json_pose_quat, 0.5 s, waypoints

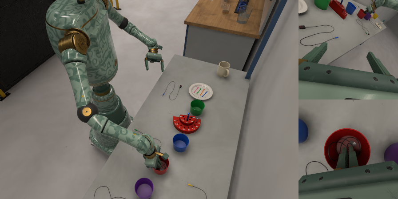R 447 -571 34, 34 -6 -94, -16 -99 0, 6. L 393 102 118, 16 -90 -40, -89 -30 34, 110. Base. Camera 450 -994 1033, -6 66 -75, 100 7 -2
{"right": {"position": [0.447, -0.571, 0.034], "rotation": [0.016, 0.981, -0.080, 0.173], "gripper": 0.006}, "left": {"position": [0.393, 0.102, 0.118], "rotation": [0.427, 0.729, -0.408, 0.345], "gripper": 0.110}, "base": [0.000, 0.000, 0.000]}

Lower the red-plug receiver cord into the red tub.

{"right": {"position": [0.448, -0.571, 0.033], "gripper": 0.017}, "left": {"position": [0.393, 0.101, 0.118]}}
